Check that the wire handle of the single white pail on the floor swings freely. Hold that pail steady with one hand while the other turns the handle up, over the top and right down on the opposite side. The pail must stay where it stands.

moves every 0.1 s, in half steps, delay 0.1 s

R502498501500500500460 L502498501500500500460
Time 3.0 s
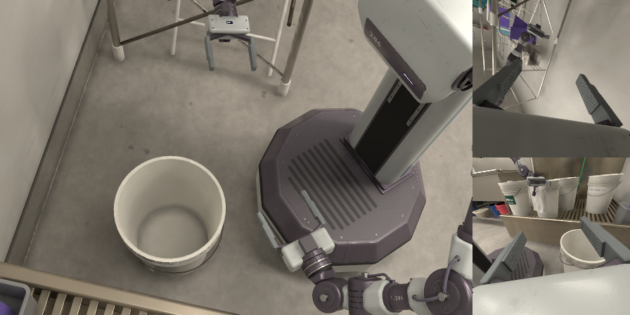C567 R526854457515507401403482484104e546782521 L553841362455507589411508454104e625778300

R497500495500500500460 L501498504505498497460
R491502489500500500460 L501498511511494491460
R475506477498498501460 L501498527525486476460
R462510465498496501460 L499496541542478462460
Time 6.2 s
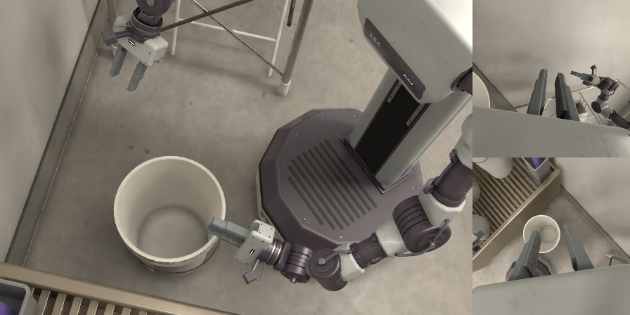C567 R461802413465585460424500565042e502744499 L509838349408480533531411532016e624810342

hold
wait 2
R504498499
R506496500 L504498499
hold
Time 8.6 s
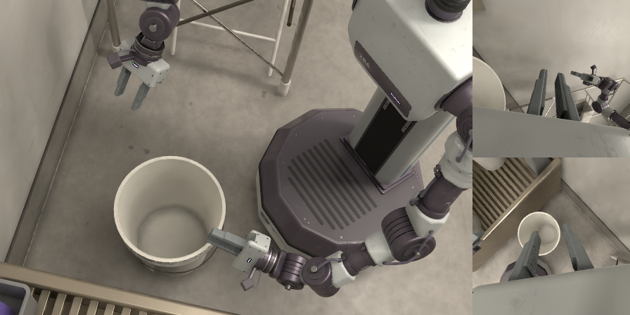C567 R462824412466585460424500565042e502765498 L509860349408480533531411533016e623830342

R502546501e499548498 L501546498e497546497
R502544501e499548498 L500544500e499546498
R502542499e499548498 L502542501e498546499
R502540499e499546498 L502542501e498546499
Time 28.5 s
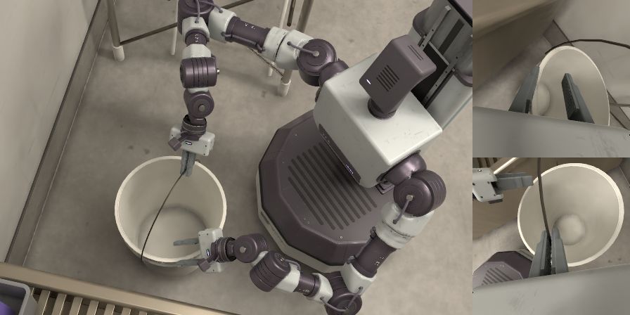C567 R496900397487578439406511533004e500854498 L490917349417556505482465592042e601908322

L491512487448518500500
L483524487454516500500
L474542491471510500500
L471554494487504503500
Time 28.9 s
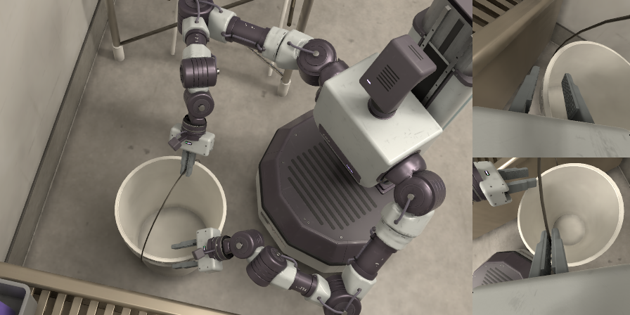C567 R496900397487578439406511533004e500854498 L488921347417556495492497600042e600905319

L478546498
L487526501499500502460
L496508501502500501460
L500502500502500501460
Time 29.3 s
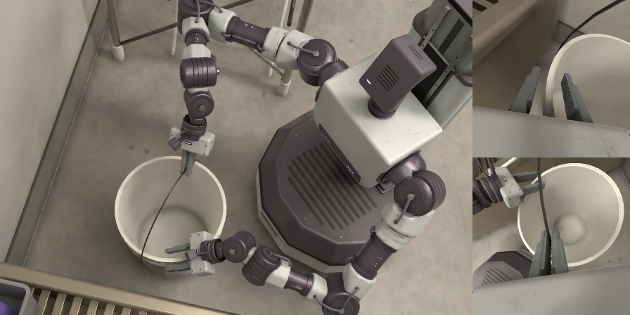C567 R496900397487578439406511533004e500854498 L484928346417555494493500600037e600906320

hold
hold
hold
hold
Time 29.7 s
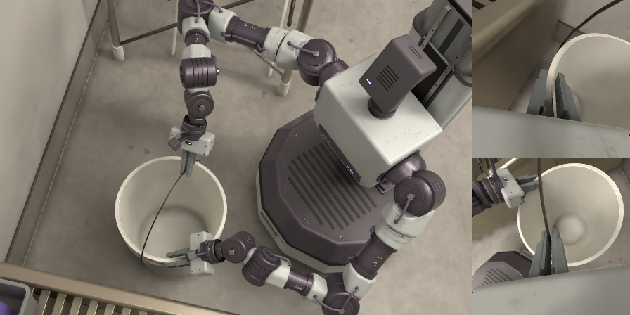C567 R496900396488578439406511534004e500854498 L483929346417555495493499600017e600906320

L502496501500500500500
hold
L501496502
hold
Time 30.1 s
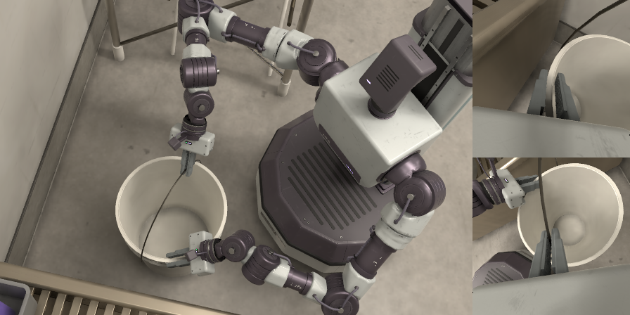C567 R496900396488578439407512534004e500854498 L483929346417556493491500600016e600906321

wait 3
L501494502
hold
hold
R502496501
hold
hold
R495494505497506503500
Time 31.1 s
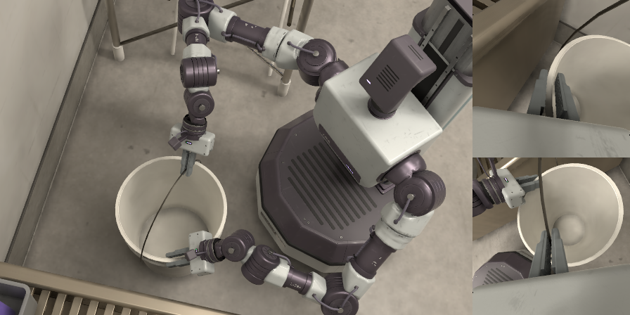C567 R496900397487578438407512534004e500854498 L483928346417556493491500600016e600906321

R487494511493514502500
R472494517491518495500
R461498522491518489500
R446502529488520482500
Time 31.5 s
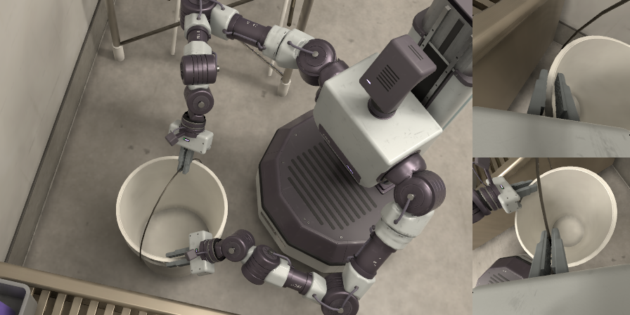C567 R493900399484576437410515541004e502854501 L483928346417555493491500600015e600906321

R441510534487520480500
R439516533485522477500
R439522533485522477500
R442528532485522477500
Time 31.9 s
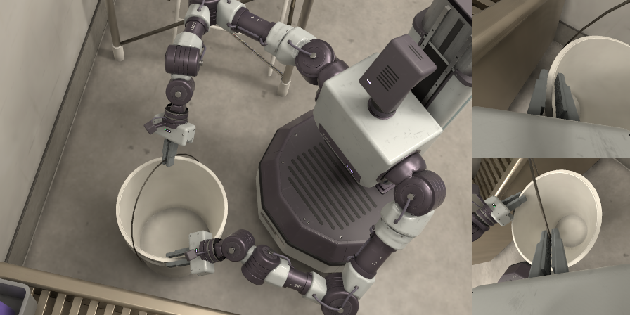C567 R482902404486573433421532552004e507855510 L483928346417556493491499600015e600906321

R444532530487520478500
R449538527487520478500
R451542526488520476500
R456550525488522476500
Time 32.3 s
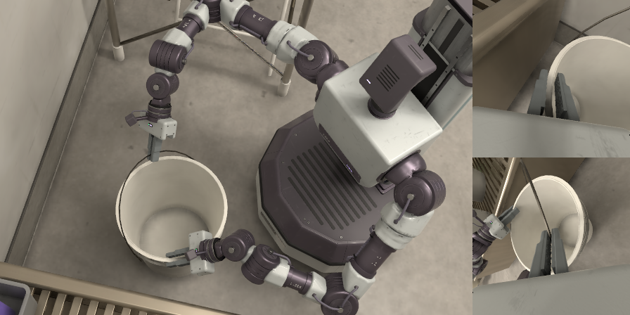C567 R472909410489569429435549558004e510857514 L483928346417556493491500600015e600906321

R458554524488522476500
R466558520488520476500
R469560516488518476500
R473564513487518473500
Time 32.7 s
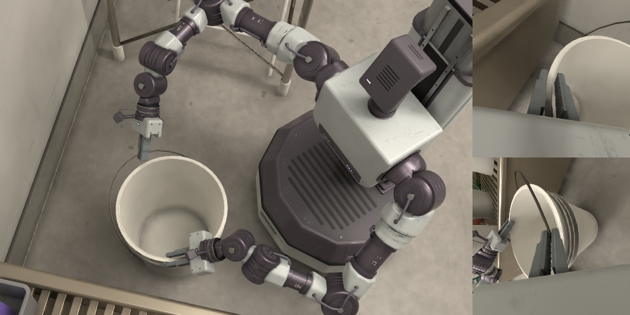C567 R464920414491565425453564561004e511860514 L483928346417555493491500600015e600906321

R478566511487518473500
R485568508487518473500
R490568506487518473500
R498570501485516471500
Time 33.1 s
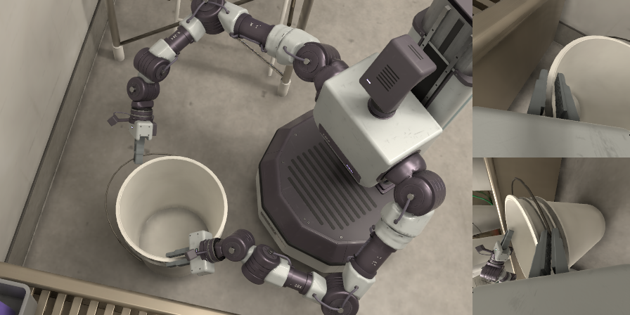C567 R460933416494560420473576559005e511867511 L483928346417555493491500600015e600906321

R502570499483516471500
R510570494484516469500
R515570492484516467500
R520568489482514466500
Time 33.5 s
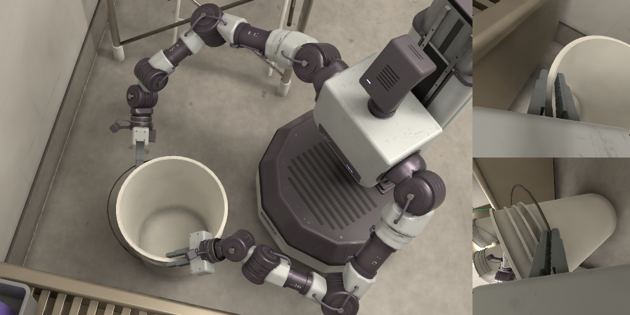C567 R461946415499552415495585552005e512877507 L483928346417555493491500600015e600906321

R523564485482514466500
R525554486486512469500
R522542487488508474500
R515524492492506483500
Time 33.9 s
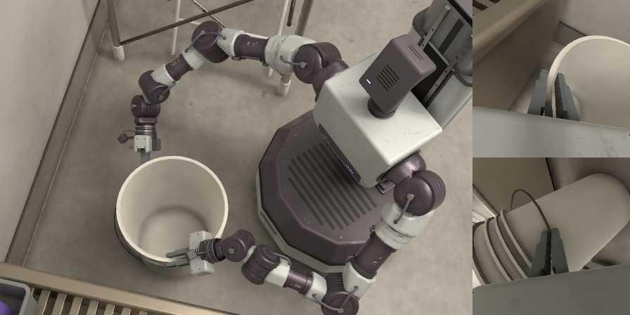C567 R465958413503542409518589542004e513887500 L483928346417555493491500600015e600906321

R508514494
R503504497501504498500
hold
R500498500500502500500
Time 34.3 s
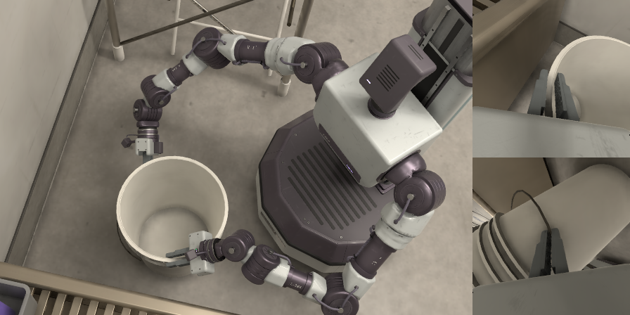C567 R467961412504539408524589539004e514891497 L483928346417555493491500600015e600906321

hold
hold
hold
R500498500500502500510
hold
